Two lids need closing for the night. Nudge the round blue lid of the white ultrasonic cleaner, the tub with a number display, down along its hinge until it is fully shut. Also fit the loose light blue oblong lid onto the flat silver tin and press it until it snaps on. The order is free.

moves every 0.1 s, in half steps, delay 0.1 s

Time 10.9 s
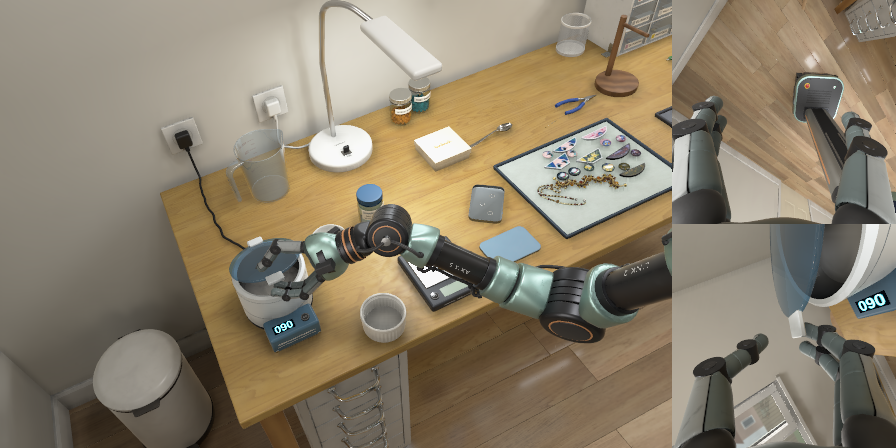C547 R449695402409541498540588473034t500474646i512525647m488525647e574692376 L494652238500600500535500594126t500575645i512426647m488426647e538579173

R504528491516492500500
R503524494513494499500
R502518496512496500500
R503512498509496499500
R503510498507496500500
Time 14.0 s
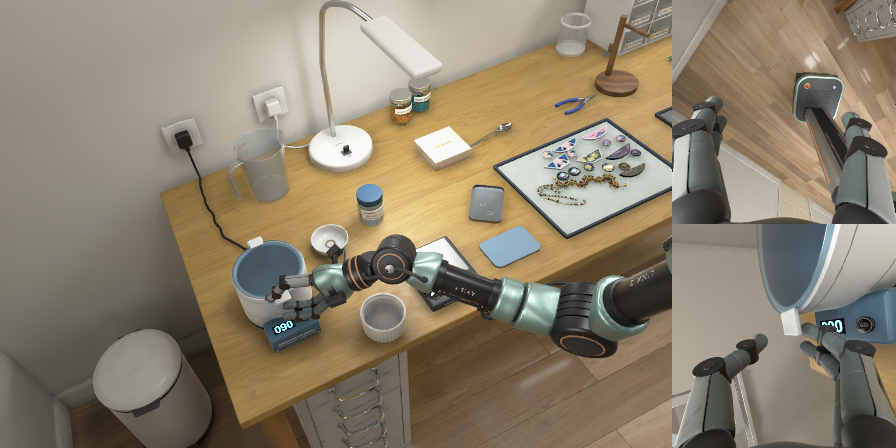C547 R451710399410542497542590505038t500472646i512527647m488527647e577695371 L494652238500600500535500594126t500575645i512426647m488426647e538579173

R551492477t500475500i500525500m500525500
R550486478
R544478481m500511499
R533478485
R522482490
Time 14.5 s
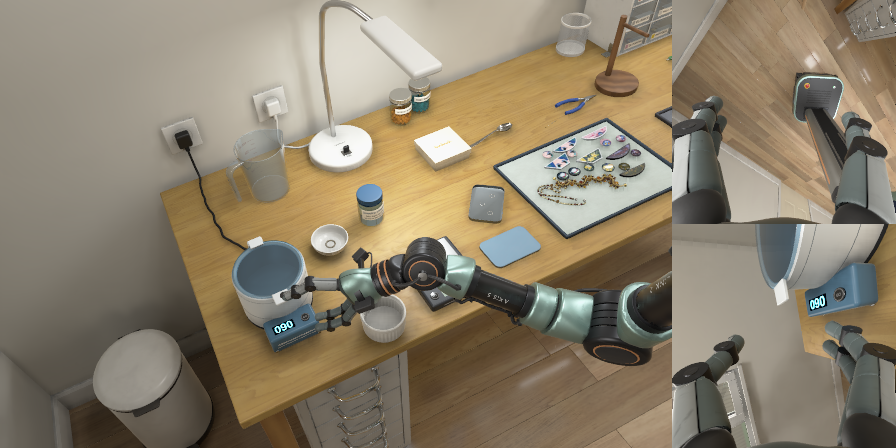C547 R463706393409542497542591505091t500445646i512553647m488553647e589698369 L494652238500600500535500594126t500575645i512426647m488426647e538579173

Rm500501500
R504496500
hold
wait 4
R501498502
hold
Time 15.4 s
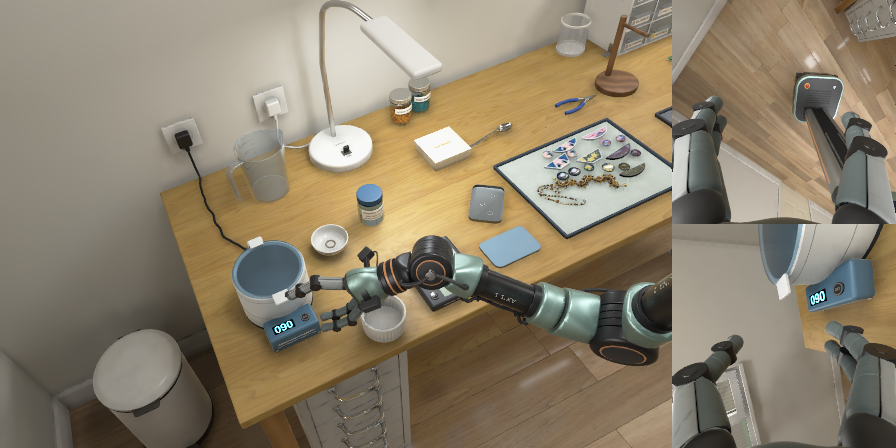C547 R465705392409542497542591505092t500445646i512554647m488555647e591699369 L494652238500600500535500594126t500575645i512426647m488426647e538579173

hold
hold
R503494501 L503494501
R503482501e499486498 L503484501e500484500
R503466501e498468497 L503468501e496472498
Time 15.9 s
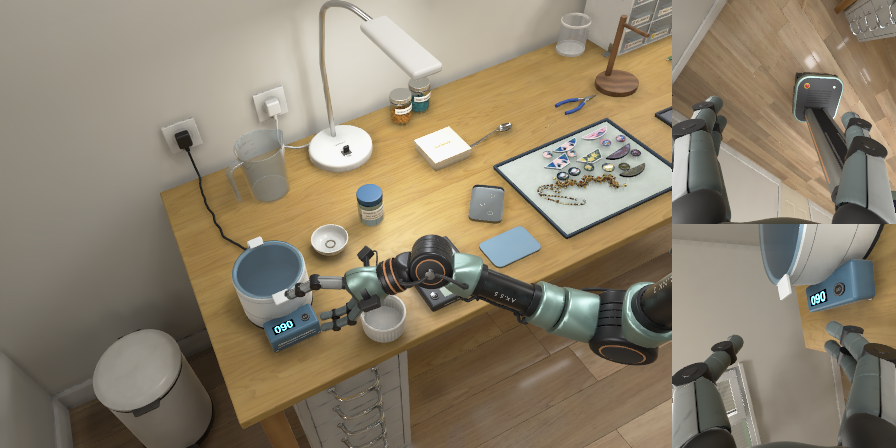C547 R465704392409542497542591505092t500445646i512554647m488555647e591699369 L494652238500600500535500594126t500575645i512426647m488426647e538578173

R502454499e499456498 L502454499e500456500
R502448499e496458500 L503446498e507442508
R503450501e497458499 L503448501e506446506
R503456501e497458499 L504456502e501454502
R501458502e499460498 L503460501e498460501
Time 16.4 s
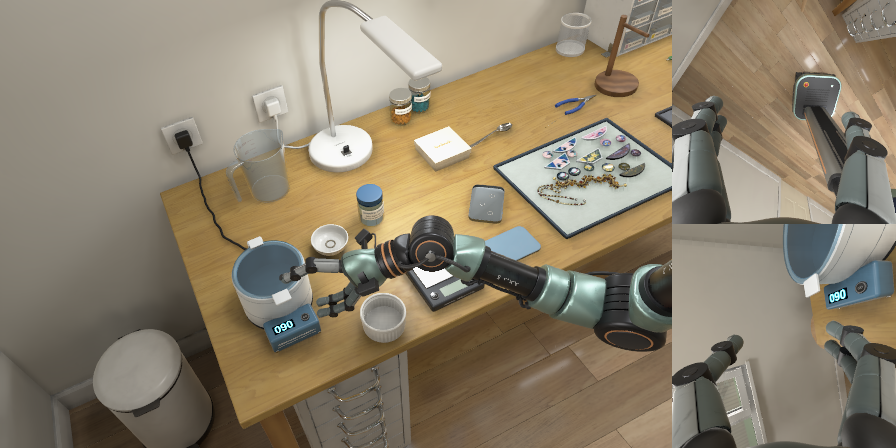C547 R465693392409542497542591505092t500445646i512554647m488555647e591688369 L494640238500600500535500594126t500575645i512426647m488426647e539566174

R500458500e497460499 L502458499e500460500
R503458501e499460498 L502458499e498460501
R503464501e501458497 L503464501e494468497
R503480501e501470495 L504480500e489484493
hold
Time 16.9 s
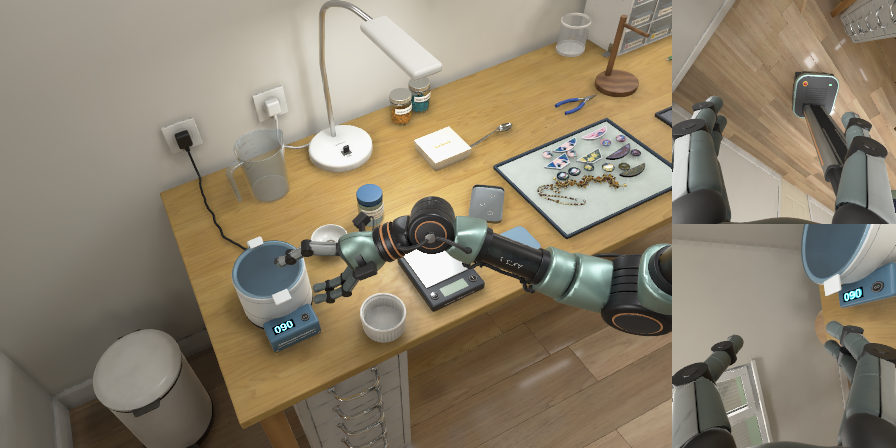C547 R465682392409542497542591505092t500445646i512554647m488555647e591677369 L494629238500600500535500594126t500575645i512426647m488426647e538556173

hold
hold
hold
R506498503
R519502512497502495500
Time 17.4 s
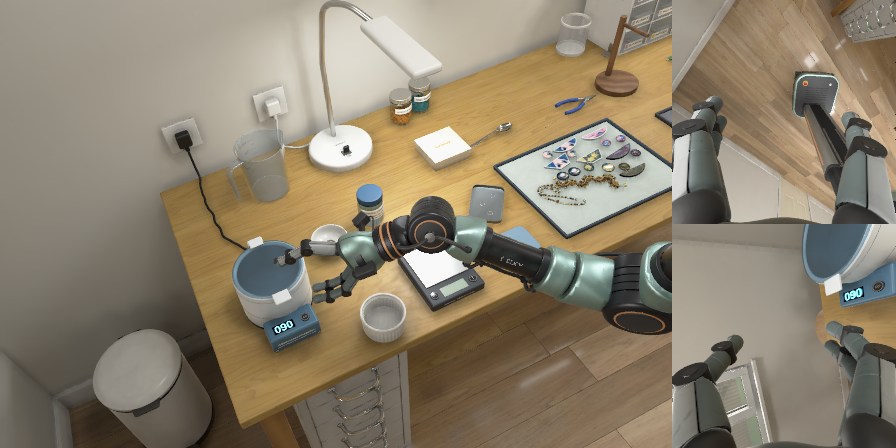C547 R465682392409542497542591505092t500445646i512554647m488555647e591675369 L494629238500600500535500594126t500575645i512426647m488426647e537556173

R535508521493506488500
R555514535489508481500 L503498501
R571520546486510476500
R586526556484514468500
R593530559483516463500
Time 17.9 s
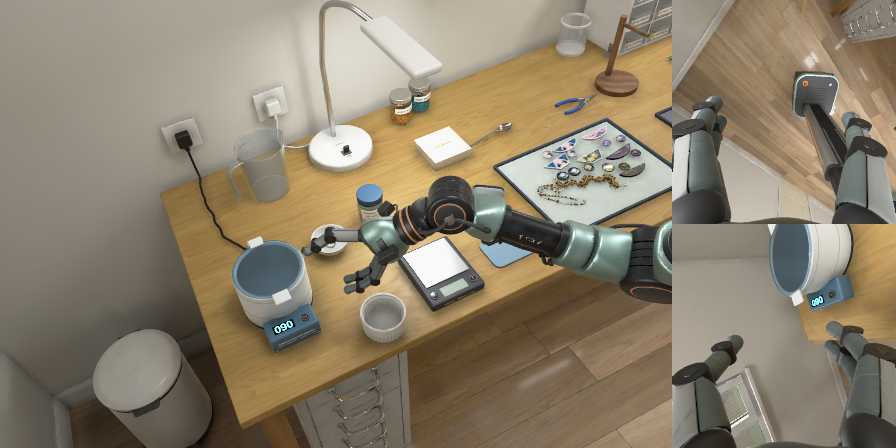C547 R479686401417556499556582493092t500445646i512554647m488555647e600673379 L494629238500600500535500594126t500575645i512426647m488426647e537556173

R596532562485520462500
R602532563484524461500
R600532560486526460500
R600534560487528459500
R602536559488530460500
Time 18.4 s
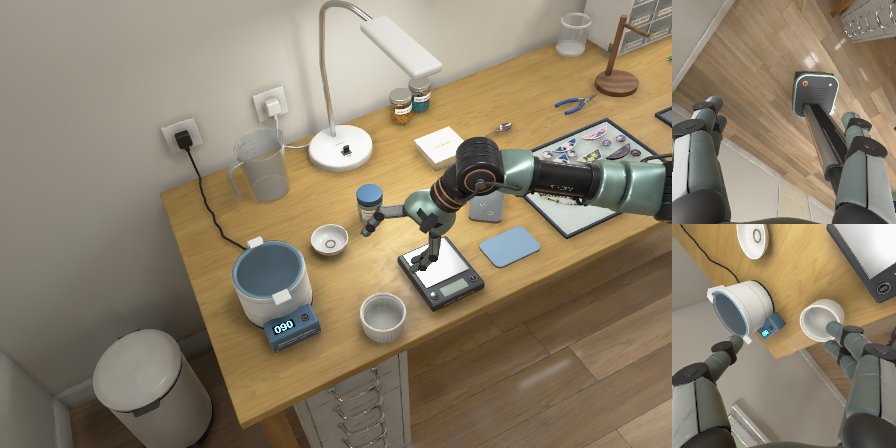C547 R506696418443582503577555468092t500445646i512554647m488555647e616658400 L494629238500600500535500594126t500575645i512426647m488426647e537556173

R603538558488534460500
R602540556488536463500
R601544554489536465500
R599548551490536467500
R597554547489540469500
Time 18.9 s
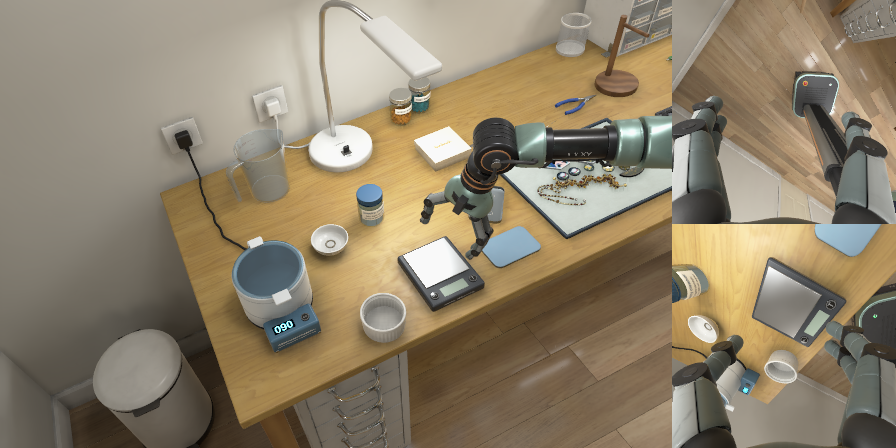C547 R534708433476597506575522438092t500445646i512554647m488555647e624643411 L494629238500600500535500594126t500575645i512426647m488426647e537556173

R593560545490542476500
R588564539491540480500
R574558531491534484500
R561550522493530488500
R544536516496522493500
